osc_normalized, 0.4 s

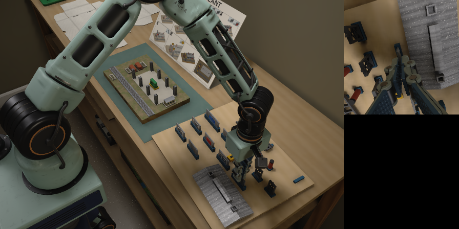R 460 -184 56, 0 0 -100, -100 10 0, 2. Base. Camera 22 -524 871, 37 58 -73, 83 -55 -2

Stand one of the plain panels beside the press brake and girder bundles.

[0.002, 0.000, 0.168, 0.000, 0.000, 0.000, 0.99, 0.000, 0.000, 0.000]
